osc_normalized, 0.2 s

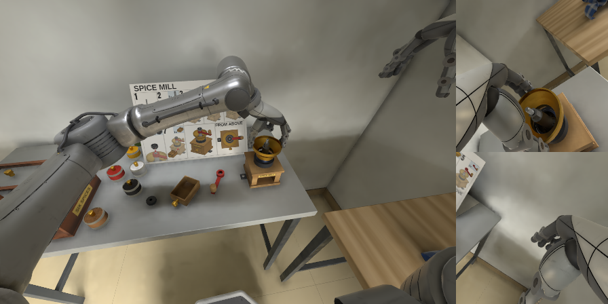R 442 -497 353, 0 0 -100, 100 0 0, 104, tips 9 -10 133, 25 112 135, 7 113 135, -11 113 131. L 514 -212 151, 0 -1 -100, 0 100 -1, 85, tips 11 -2 134, 26 -103 136, 7 -102 135, -11 -46 60. Base. Camera 136 -18 490, 72 -13 -68, -18 -98 0

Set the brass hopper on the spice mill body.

[0.000, 0.000, 0.000, 0.000, 0.000, 0.000, -1.00, 0.000, 0.000, 0.000, 0.000, 0.000, 0.000, 0.000, 0.000, 0.000, 0.000, 0.000, 0.000, 0.004, 0.008, -0.028, 0.015, -0.001, 0.000, -0.34, 0.000, 0.000, 0.000, 0.000, 0.000, 0.000, 0.000, 0.000, 0.000, 0.000, 0.000, 0.000, 0.000, 0.000, 0.000]
